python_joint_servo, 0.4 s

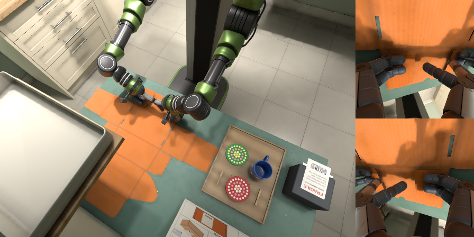R joints -6 7 73 61 -80 85, 497 -34 15, 1 34 -94, 0 -94 -34, 30, tips 0 -23 129, 12 25 130, -12 23 130. L joints -1 7 73 61 -85 82, 498 70 15, 0 -35 -94, -1 -94 35, 31, tips 0 23 129, 12 -25 130, -12 -23 130. Torso joints 718. Base. Camera 765 316 753, -33 -23 -91, -48 88 -5
right.servo_j([-0.106, 0.130, 1.279, 1.064, -1.391, 1.481])
right.gripper.move(0.030)
right.move_thumb(0.000, -0.023, 0.129)
right.move_index(0.012, 0.025, 0.130)
right.move_middle(-0.012, 0.023, 0.130)
left.servo_j([-0.016, 0.130, 1.276, 1.061, -1.479, 1.430])
left.gripper.move(0.031)
left.move_thumb(0.000, 0.023, 0.129)
left.move_index(0.012, -0.025, 0.130)
left.move_middle(-0.012, -0.023, 0.130)
torso.move(0.718)
base.move(0.000, 0.000, 0.000)

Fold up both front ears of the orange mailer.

right.servo_j([-0.095, 0.099, 1.372, 1.051, -1.433, 1.532])
right.gripper.move(0.032)
right.move_thumb(0.000, -0.025, 0.130)
right.move_index(0.012, 0.025, 0.131)
right.move_middle(-0.012, 0.023, 0.132)
left.servo_j([-0.004, 0.101, 1.368, 1.051, -1.521, 1.480])
left.move_thumb(0.000, 0.024, 0.129)
left.move_index(0.012, -0.024, 0.132)
left.move_middle(-0.012, -0.023, 0.131)
